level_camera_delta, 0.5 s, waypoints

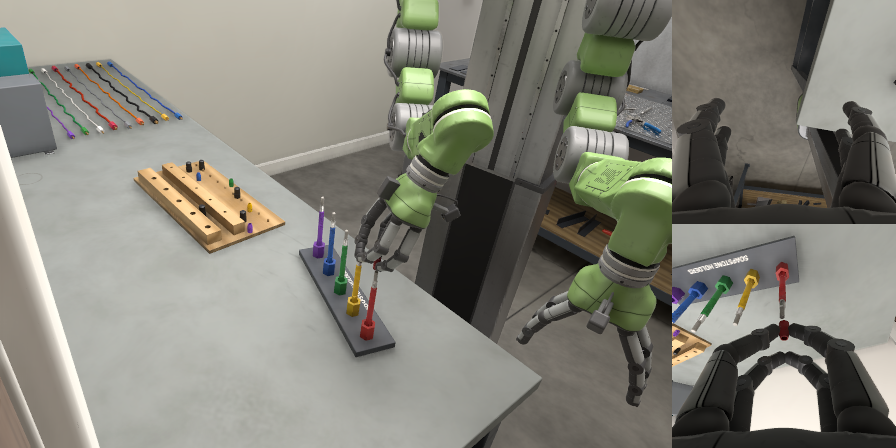R 95 471 640, -41 91 -8, 21 0 -98, 7, tips 18 -11 147, 18 12 147, -18 6 145, -18 -5 146. L 379 494 468, 0 100 0, -76 0 65, 126, tips 18 74 147, 18 -74 147, -18 -74 147, -18 74 147. Base. Camera 670, 4 54 84, 100 -8 0

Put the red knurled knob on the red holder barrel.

R500505503500500500493t500511495i500485494m500487494r500513494 L500499500500500500500 B500500500
